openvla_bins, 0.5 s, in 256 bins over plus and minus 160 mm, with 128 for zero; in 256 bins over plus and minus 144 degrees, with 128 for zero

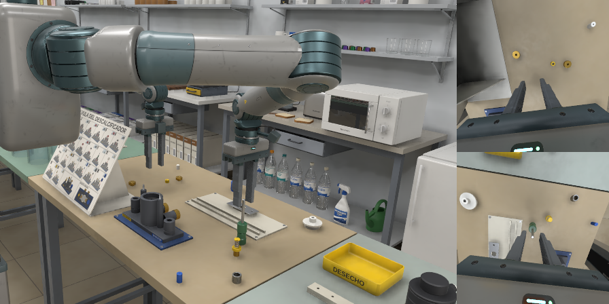R 41 131 1175, -4 96 28, -74 16 -66, 36. L -265 41 1544, -5 96 28, 73 -16 66, 39. Base. Camera 590, 5 -96 -28

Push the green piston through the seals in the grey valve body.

128 131 129 128 128 128 1 128 128 128 128 128 128 79 128 128 128
